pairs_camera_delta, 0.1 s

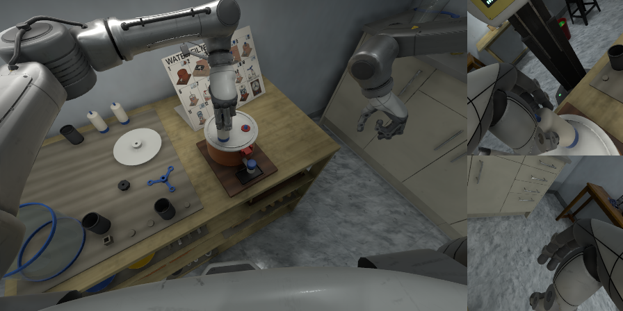R 419 -77 608, 0 57 82, 91 34 -24, 42, tips 14 22 134, 26 79 135, 7 80 135, -11 44 71. L -37 -107 598, 0 57 82, -20 -81 56, 31, tips 15 -28 133, 25 -73 135, 5 -76 135, -11 -46 60. Base. Head -6 56. Camera 665, 0 -56 -83

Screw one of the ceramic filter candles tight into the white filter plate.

R: position x=+0 y=+0 z=+0 grip=+1 thumb thumb_x=+0 thumb_y=+0 thumb_z=+0 middle middle_x=+0 middle_y=+0 middle_z=+0 ring ring_x=+0 ring_y=+0 ring_z=+0 | L: position x=+1 y=+1 z=+0 rotation rx=+0.0 ry=+0.3 rz=+0.4 grip=-14 thumb thumb_x=+0 thumb_y=-9 thumb_z=-2 index index_x=+0 index_y=+4 index_z=-1 middle middle_x=+1 middle_y=+6 middle_z=-2 ring ring_x=+0 ring_y=-1 ring_z=+0 | base forward=+0 left=+0 turn_left=+0.0 | head pan=+0.0 tilt=-0.1
